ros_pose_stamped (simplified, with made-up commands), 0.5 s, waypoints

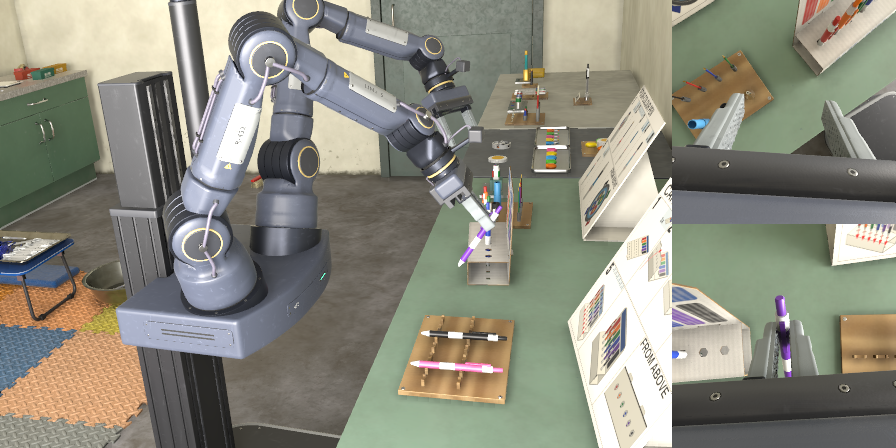R 528 23 162, 59 11 -80, 14 -99 -3, 10. L 411 415 215, 43 -31 -85, -57 -82 0, 70. Base. Camera 734 -1239 640, -35 87 -34, 94 34 -8
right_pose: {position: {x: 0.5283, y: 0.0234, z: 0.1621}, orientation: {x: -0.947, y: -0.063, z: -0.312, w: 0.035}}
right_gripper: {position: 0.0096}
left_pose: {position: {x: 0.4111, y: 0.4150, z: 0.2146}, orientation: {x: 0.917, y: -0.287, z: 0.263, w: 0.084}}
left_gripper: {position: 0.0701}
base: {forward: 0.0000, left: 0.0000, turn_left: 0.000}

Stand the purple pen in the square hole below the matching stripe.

right_pose: {position: {x: 0.5035, y: 0.1527, z: 0.1687}, orientation: {x: -0.817, y: -0.067, z: -0.571, w: 0.049}}
right_gripper: {position: 0.0067}
left_pose: {position: {x: 0.4112, y: 0.4154, z: 0.2145}, orientation: {x: 0.917, y: -0.288, z: 0.263, w: 0.084}}
left_gripper: {position: 0.0699}
